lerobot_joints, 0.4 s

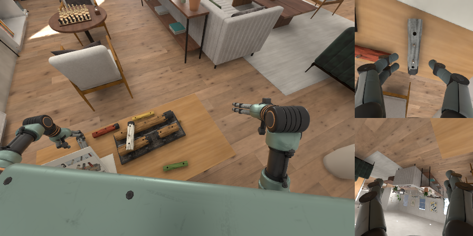R joints -2 10 141 0 -96 -88, 495 -283 379, 68 -13 -72, 1 99 -16, 126, tips 0 -75 146, 12 74 147, -12 74 147. L joints -10 57 67 63 -67 -65, 344 631 103, 0 0 -100, -71 70 0, 63, tips 0 40 145, 12 -40 147, -12 -39 147. Torso joints 881. Base. Camera 140 8 847, 50 5 -87, 10 -100 0
{"right_j1.pos": -2.1, "right_j2.pos": 10.5, "right_j3.pos": 141.4, "right_j4.pos": 0.1, "right_j5.pos": -95.7, "right_j6.pos": -88.1, "right_grip.pos": 100, "right_thumb_x.pos": 0.0, "right_thumb_y.pos": -74.9, "right_thumb_z.pos": 145.6, "right_index_x.pos": 11.5, "right_index_y.pos": 73.7, "right_index_z.pos": 146.7, "right_middle_x.pos": -11.5, "right_middle_y.pos": 73.7, "right_middle_z.pos": 146.7, "left_j1.pos": -10.1, "left_j2.pos": 56.5, "left_j3.pos": 67.2, "left_j4.pos": 62.6, "left_j5.pos": -67.5, "left_j6.pos": -65.3, "left_grip.pos": 50, "left_thumb_x.pos": 0.0, "left_thumb_y.pos": 40.4, "left_thumb_z.pos": 145.5, "left_index_x.pos": 11.5, "left_index_y.pos": -39.6, "left_index_z.pos": 146.6, "left_middle_x.pos": -11.5, "left_middle_y.pos": -39.2, "left_middle_z.pos": 146.6, "t1.pos": 881.2, "forward.pos": 0.0, "left.pos": 0.0, "turn_left.pos": 0.0}

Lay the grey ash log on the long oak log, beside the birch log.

{"right_j1.pos": -2.1, "right_j2.pos": 10.5, "right_j3.pos": 141.4, "right_j4.pos": 0.1, "right_j5.pos": -95.7, "right_j6.pos": -88.1, "right_grip.pos": 100, "right_thumb_x.pos": 0.0, "right_thumb_y.pos": -74.9, "right_thumb_z.pos": 145.6, "right_index_x.pos": 11.5, "right_index_y.pos": 73.6, "right_index_z.pos": 146.8, "right_middle_x.pos": -11.5, "right_middle_y.pos": 73.6, "right_middle_z.pos": 146.8, "left_j1.pos": -2.6, "left_j2.pos": 48.8, "left_j3.pos": 56.1, "left_j4.pos": 55.7, "left_j5.pos": -65.5, "left_j6.pos": -72.3, "left_grip.pos": 37, "left_thumb_x.pos": 0.0, "left_thumb_y.pos": 31.8, "left_thumb_z.pos": 145.5, "left_index_x.pos": 11.5, "left_index_y.pos": -31.2, "left_index_z.pos": 146.6, "left_middle_x.pos": -11.5, "left_middle_y.pos": -30.8, "left_middle_z.pos": 146.6, "t1.pos": 881.2, "forward.pos": 0.2, "left.pos": 0.0, "turn_left.pos": 0.0}
